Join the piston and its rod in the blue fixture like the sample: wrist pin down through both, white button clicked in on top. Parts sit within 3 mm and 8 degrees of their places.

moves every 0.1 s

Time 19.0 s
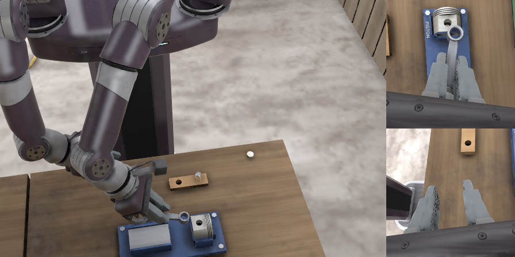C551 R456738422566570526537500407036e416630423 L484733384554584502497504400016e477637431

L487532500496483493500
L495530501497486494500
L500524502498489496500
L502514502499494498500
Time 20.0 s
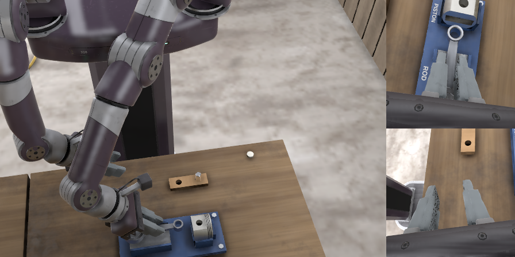C551 R456738422566570526537500407036e416630423 L482745384560580510517501401016e473659428

hold
R502499501
hold
hold
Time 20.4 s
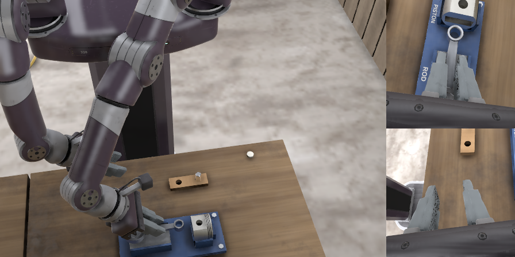C551 R457738422566570526537500407036e417630423 L483745384560580510517501401016e473658427

L503501500
L506503500
L508505500500500501500
L509506500
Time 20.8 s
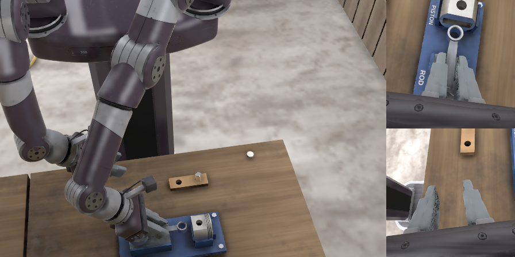C551 R457738422566570526537500407036e417630423 L485747383559580511517501401016e474659427

L510505501
L510503502500500500500
L511501503
L512499503
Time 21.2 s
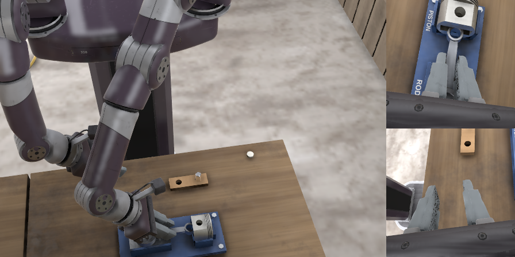C551 R457738422566570526537500407036e417630423 L489749384559580511517501401016e476660427

L513498503
L513499503
L510499503
L507498502
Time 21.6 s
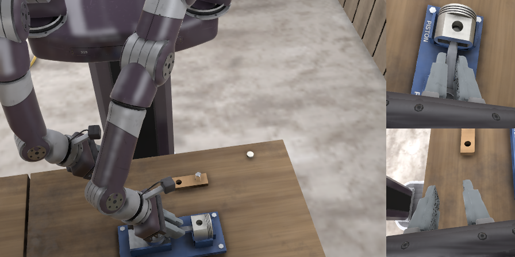C551 R457738422566570526537500407036e417630423 L494749385559580511517501401016e479657427

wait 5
L500499501
hold
hold
hold
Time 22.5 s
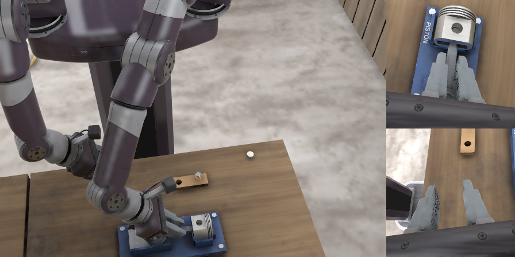C551 R457738422566570526537500407036e417630423 L494749385559580511517501401016e479657427

L501499501500500500515
hold
hold
hold
L499497501
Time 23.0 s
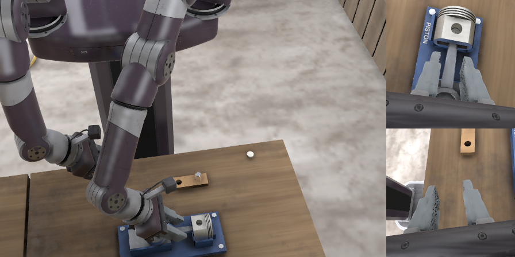C551 R457738422566570526537500407036e417630423 L494749385559580511517501401031e479657426

L498493501
L498487502501501501500
L498481504503504502500
L499477507505508503500
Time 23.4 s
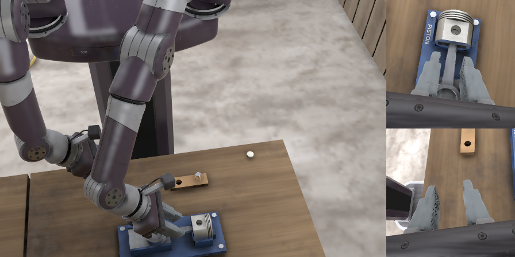C551 R457738422566570526537500407036e417630423 L493745385558581511514503401031e479652427

L502477511508511505500
L506479515510514506510
L509482518510515507500
L511485520510515507500
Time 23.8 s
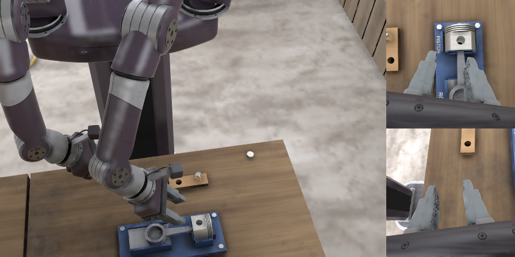C551 R457738422566570526537500407036e417630423 L495736390553584510495515401041e481638430

L513487521510516507500
L514489521509516507500
L514491521509516508500
L514493522508516508500
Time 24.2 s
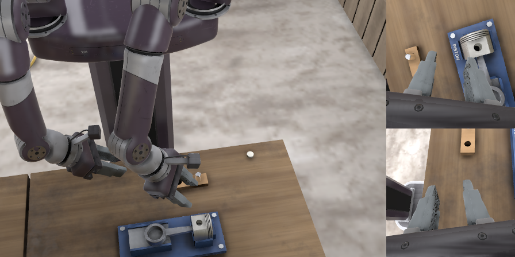C551 R457738422566570526537500407036e417630423 L500732399546588510470526408041e486626434

L515494522508516508500
L515495522507516508500
L515496521506516508500
L515497521505516508500
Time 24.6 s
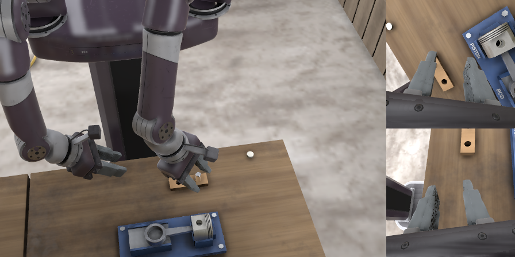C551 R457738422566570526537500407036e417630423 L506730407537592509446529421041e493618438

L515498521505516509500
L516498522504516509500
L516499521503517509500
R505499501 L515500521502517509500
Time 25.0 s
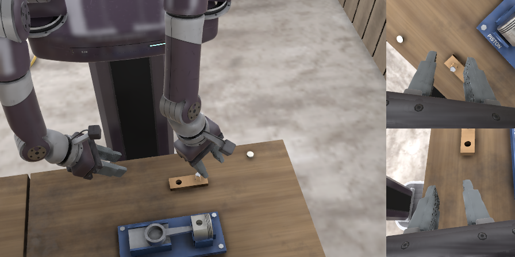C551 R457738422566570526537500407036e417630423 L512730416527596506425525438041e500611443

R512497502499499501500 L515501521501517509500
R526496502 L516502520500517509500
R541495502499499501500 L517502520499517509500
R552497502500498501500 L517503520497517509500
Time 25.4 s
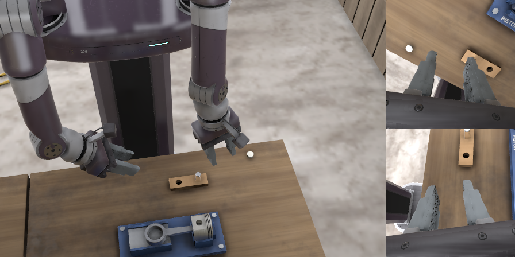C551 R467737422565572526538500407036e425629425 L518730424514599501410513459041e509607446

R556500503500498501500 L516504520496516509500
R557505504500498501500 L516504519495516508500
R556509504499498500500 L516505519494516508500
R550511504499498500500 L516506518492516507500
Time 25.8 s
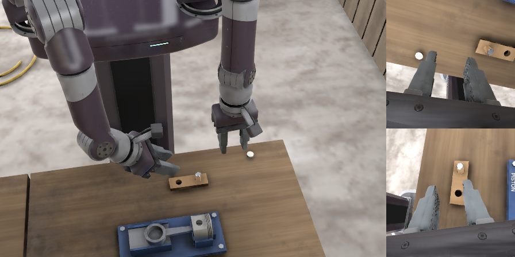C551 R490739423562573529541501409036e442632427 L525732432500600492402499481041e520606448

R539511504499499500500 L515507518491516506500
R525508503 L515508518490515505500
R511504502 L515509517488514504500
L514510516487514503500
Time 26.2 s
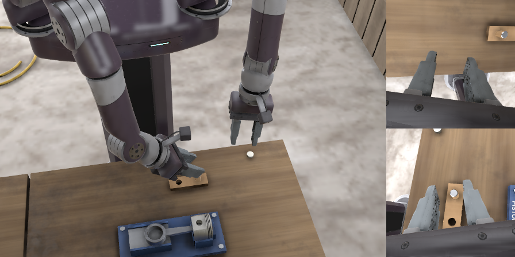C551 R502743424561574529542500409036e449637429 L531736439488597478401489504041e533611457

L514511516486513502500
L514513514486512501500e534523523
L513516512485511500500
L512518510484510498500
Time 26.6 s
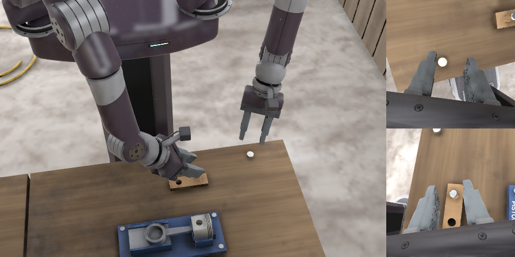C551 R502743424562573528542500409036e449637429 L536742444480590461404489524041e547620467

L510519508484508497500
L506516505487506497500e525529518
L503512503491504497500
L502507501494502498500
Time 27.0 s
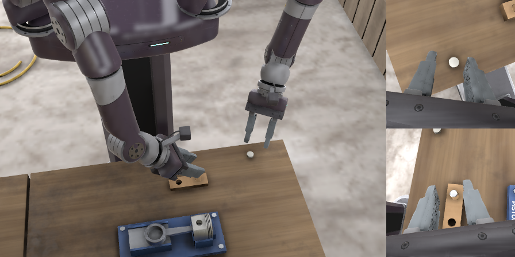C551 R502743424562573528542500409036e449637429 L539749445478581446406498534041e556632476

hold
hold
L499499501
hold
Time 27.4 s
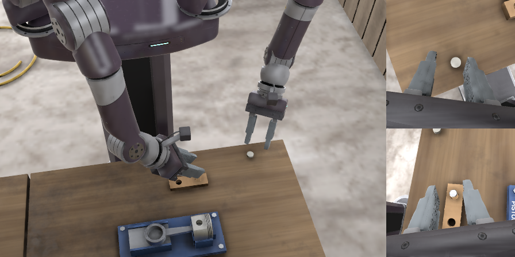C551 R502743424562573528542500409036e449637429 L540749445479580444406500535041e556634477

hold
hold
R498499500
hold
hold
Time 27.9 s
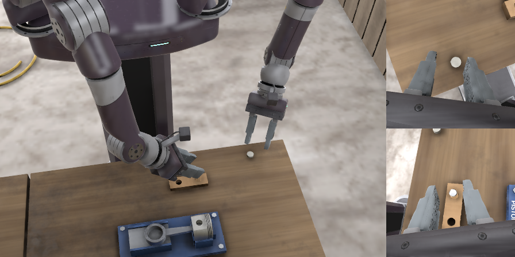C551 R502743424562573528542500409036e449637429 L540749445479580444406499535041e556634477

hold
R501503502
R503507502
R505513503
R506515504
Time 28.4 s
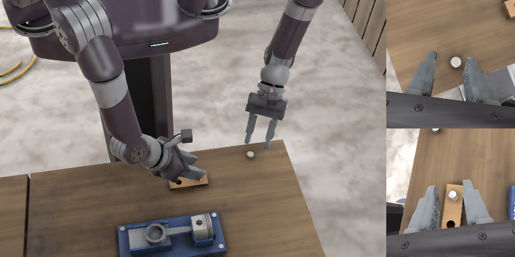C551 R503746425562573529542500409036e450640429 L540749445479580444406500535041e556634477

R505514504
R503510502
hold
R499500501
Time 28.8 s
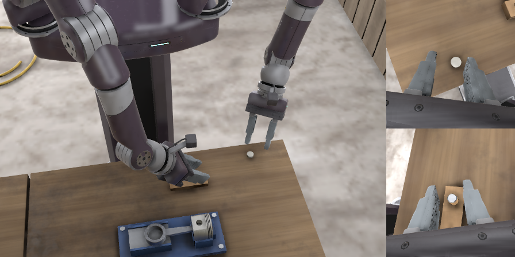C551 R505751425562573529542500409036e452645429 L540749445479580444406499535041e556634477

R499499501
R499499501500499500464
hold
hold
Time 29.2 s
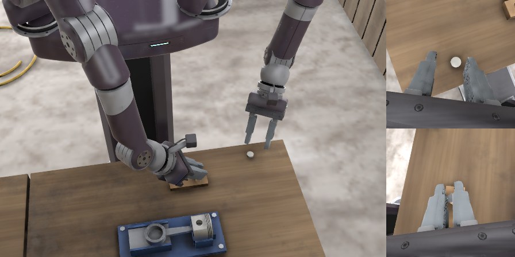C551 R505750426561573529543500410013e452645429 L540749445479580444406499535041e556634477

hold
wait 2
R499496501
R499492501
R499486500
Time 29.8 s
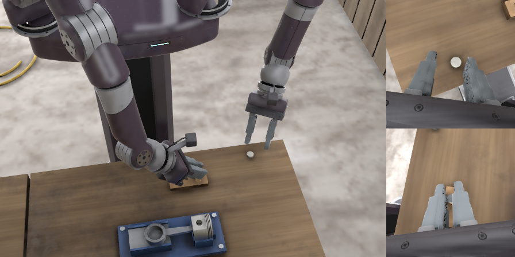C551 R505749425561573529543500410012e452643429 L540749445479580444406499535041e556634477

R499480499501501500500
R499474493501504500500
R500470485500507500500
R500469472500511500500
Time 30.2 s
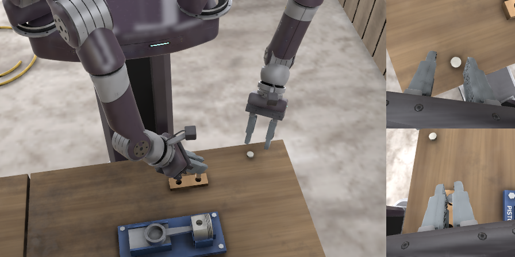C551 R505739422563573526538500407012e450635430 L540749445479580444406499535041e556634477

R500470461500515500500
R500475452500517500500
R501482447500517500500
R500493448500517500500
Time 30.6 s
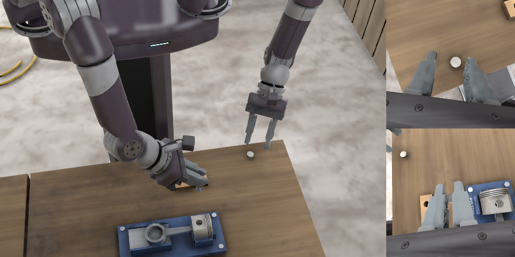C551 R506729403567573511516501401012e447628426 L540749445479580444406500535041e556634477

R500500451499516500500
R499504462499513500500
R499505475499509500500
R499503489
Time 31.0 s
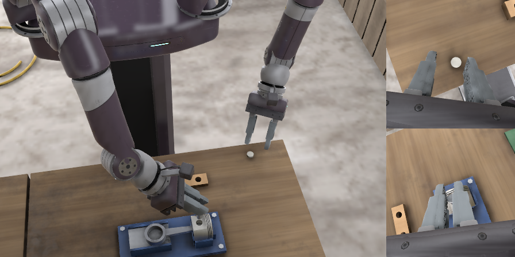C551 R506731387568574499498500400012e446631421 L540749445479580444406499535041e556634477

R499501497
hold
hold
R499501501 L496501500500501500500
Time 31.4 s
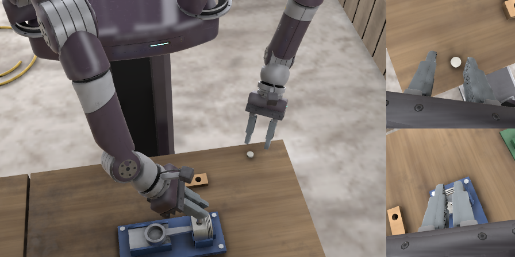C551 R506731386568574498497500400012e446632421 L540749445479580444406499535041e556634477

R498503501 L492503499
R498505501e500502498 L490508497e500510493
R498506501e501502497 L489512496499500499500e503515491
R499506501 L492514495
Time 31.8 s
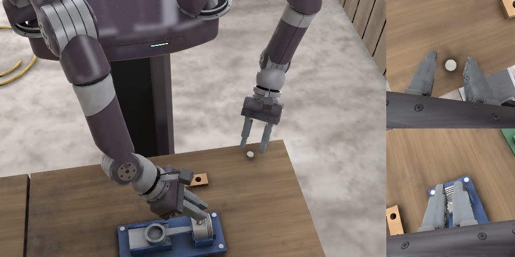C551 R505733386568574498497500400012e446633420 L537753444479580444407500536041e557637474

R499507501500500499500 L495513495
R499507501 L497509497500500500500
R498509501 L498505499500500500460
R499510501 L499502500
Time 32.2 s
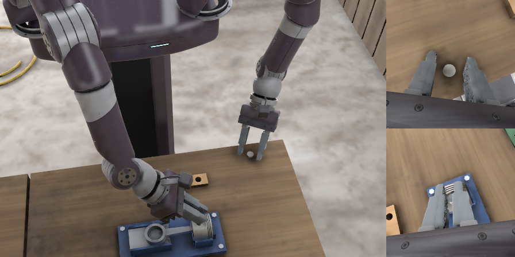C551 R505737386568573498497500400012e446637420 L535757442479580444407500536039e556642472

R499510501
R499509501
R499506501
hold
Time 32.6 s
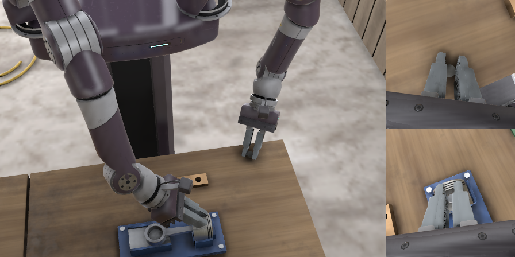C551 R506741386568573498497500400012e447640419 L535758442479580444407500536017e556642472

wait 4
L498500500
hold
hold
hold
R499499501500500500513 L497495499500501500500
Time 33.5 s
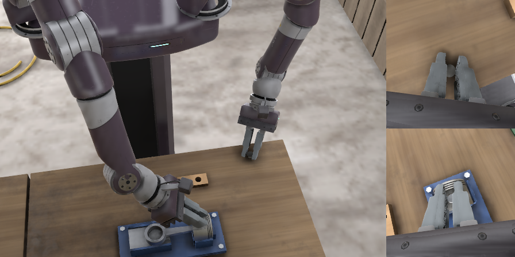C551 R506741386568573498497500400012e447641419 L535758442479580444407500536017e556642472

R498499501 L495490495500502500500
R496496500e496500505 L490481485500504500500
R493492500 L485474475499506500500
R484485498 L479472465499508500500
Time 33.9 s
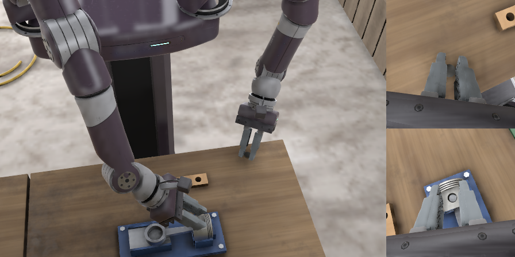C551 R505740386568573498497500400025e445640420 L532751437476580446409500541017e552635465

R474482497 L475474459499509500500
R463481495 L472477455499509500500
R456484493500500500535 L472481453499509501500
R454488493 L472484453499510501500
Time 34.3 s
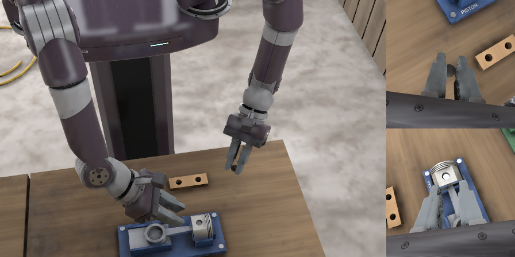C551 R491733384568573497497500400030e437632419 L522742419470581449414500552017e539626450

R456493493 L472486453499510501500
R466497495 L472489452499509500500
R477499496 L472492452499509500500
R489499498 L473495453499509500500
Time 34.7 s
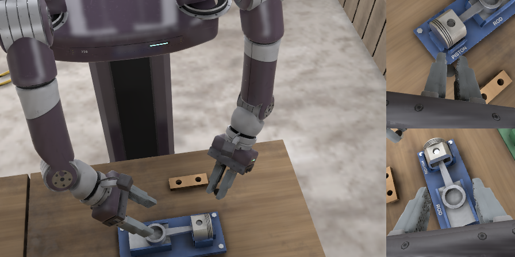C551 R477731381568573498497500400060e428630417 L511738399463580454422500563017e528623438

L476499457500509500500
L482501468500507500500
L488501479499504501500
R499499502 L494500490499502501500
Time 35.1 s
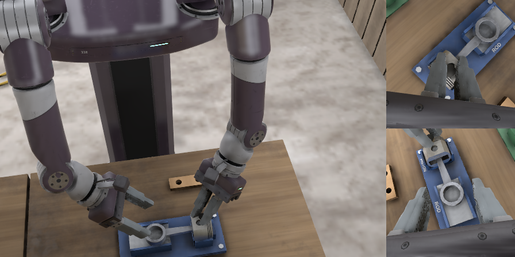C551 R476731381568573498497500400060e427629417 L503739385458580458429500570017e522625430

hold
hold
hold
hold
hold
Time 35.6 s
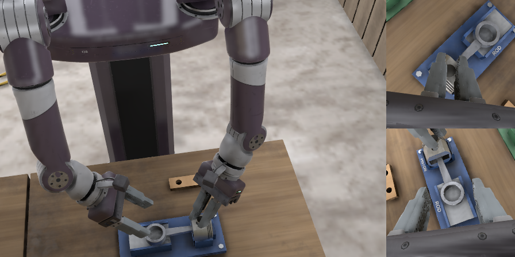C551 R476731381568573498497500400060e427629417 L502739384458580458429500571017e522626430

hold
L501499501
hold
hold
hold
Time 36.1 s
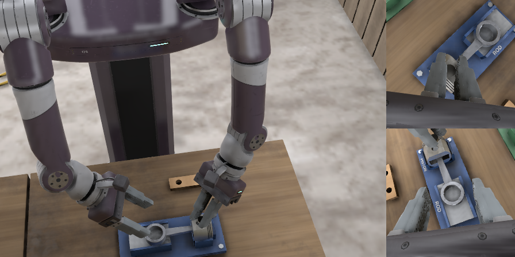C551 R476731381568573498497500400060e427629417 L503739384458580458429500571017e522626430

L498501501
L497502502
L497503503
L496504503
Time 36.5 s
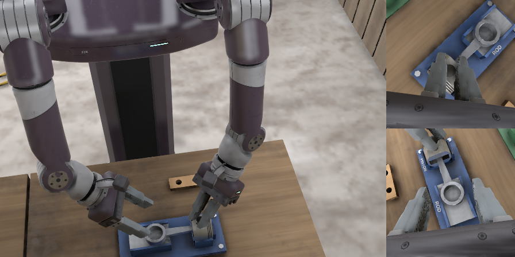C551 R476731381568573498497500400060e427629417 L502740385458580458429500571017e522627430

L497505503
L498505502
L500504501
L500502501
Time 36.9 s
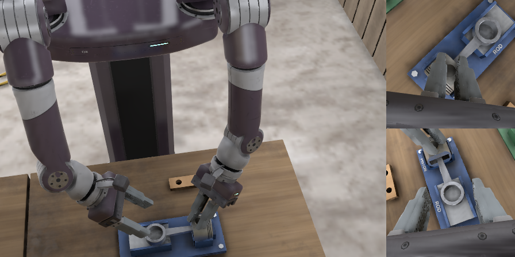C551 R476731381568573498497500400060e427629417 L501742385458580458429500571017e521629430

hold
hold
L499500501500500500511
hold
hold
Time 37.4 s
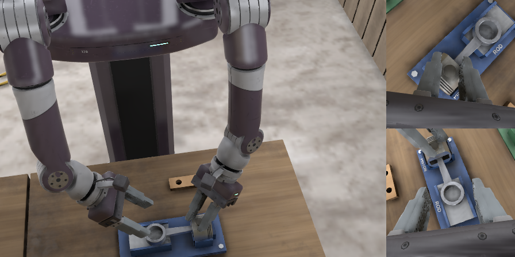C551 R476731381568573498497500400060e427629417 L501742385457580458429500571028e521629430

hold
L500498501
L500496501
L499493501
L499492501
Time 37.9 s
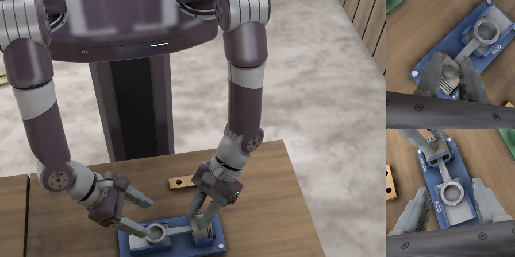C551 R476731381568573498497500400060e427629417 L501741385458580458429500571028e521628430

L499493501
hold
hold
L500499500500500500472
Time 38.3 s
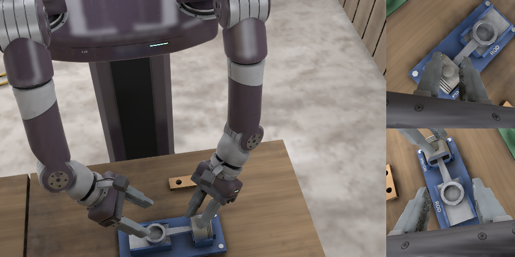C551 R476731381568573498497500400060e427629417 L501740385458580458429500571027e521627430

hold
L500499501
hold
hold
L499501501
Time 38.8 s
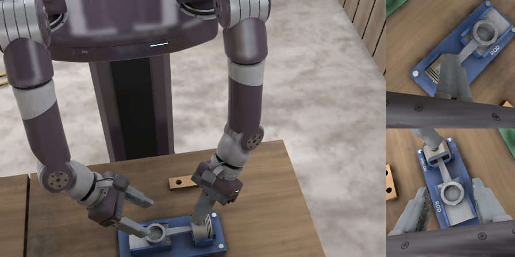C551 R476731381568573498497500400060e427629417 L501739385458580458429500571000e521627430

L499503501
L500504501
L500505501
L500507501
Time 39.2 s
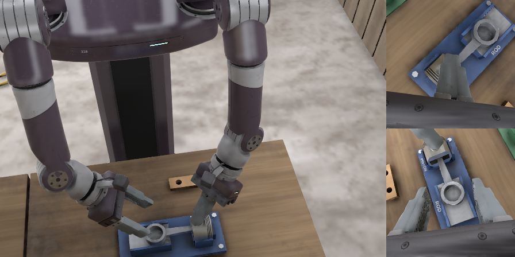C551 R476731381568573498497500400060e427629417 L501741385457580457429500571000e521628430

L500510501
L500510501
L500512501
hold
hold
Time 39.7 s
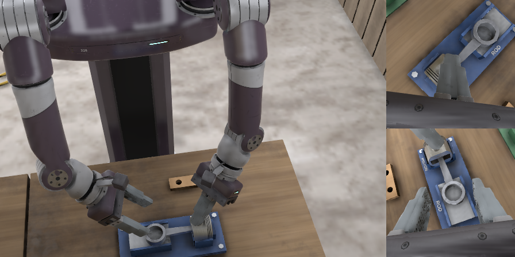C551 R475731382568573498497500400060e427630417 L501741385457579457429500571000e522629430

L500507501
L501502502
L504489505
L509474509501500499540
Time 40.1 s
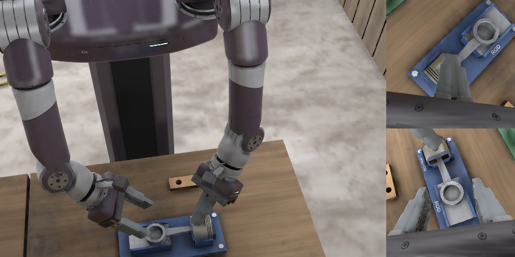C551 R476731381568573498497500400060e427630417 L502740386457580458429499571000e522627430

L513460514500500499540
L514457518500500499540
L512462516500500500526
L510472511
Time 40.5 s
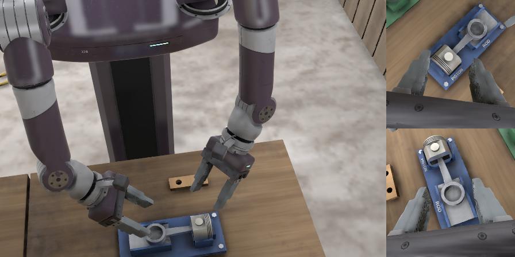C551 R476731382568573498497500400060e427629417 L507724392458580457429500570060e524611437

L506485505
R500500500 L502494502
hold
hold
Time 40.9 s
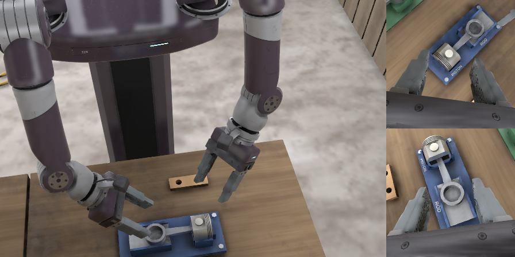C551 R476731381568573498497500400060e427629417 L509720393458580458429500571060e525608439

hold
hold
hold
hold
